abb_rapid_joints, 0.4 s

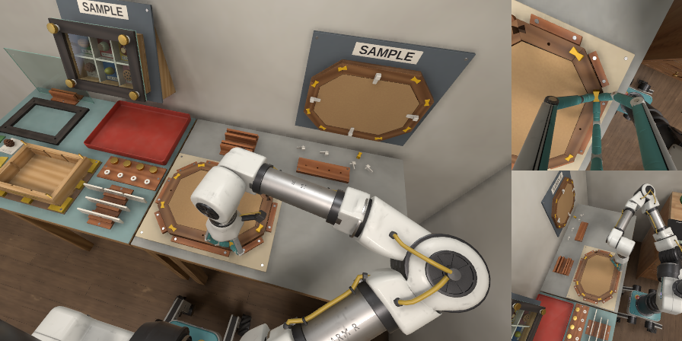R joints 137 49 -104 130 -67 85 85, 371 -122 890, 0 0 -100, -99 14 0, 5, tips 0 -11 199, 8 4 199, -6 3 199. Torso joints 172. Base. Camera 186 -238 1583, 53 13 -84, 25 -97 1
MoveAbsJ [137.1,49.1,-104.2,130.5,-66.7,85.4,85.4], vmax, fine, tool0;
g_MoveTo 5.5;
Set_thumb [0.0,-10.9,198.8];
Set_index [8.3,4.1,199.2];
Set_middle [-6.5,3.3,199.1];
Set_torso [172.1];
Set_base [0.0,0.0,0.0];

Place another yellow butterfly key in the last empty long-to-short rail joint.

MoveAbsJ [137.1,49.3,-104.2,130.5,-66.8,85.4,85.3], vmax, fine, tool0;
g_MoveTo 11.3;
Set_thumb [0.0,-14.3,198.9];
Set_index [11.3,5.7,199.1];
Set_middle [-8.9,4.6,199.0];
Set_base [0.0,0.1,0.0];
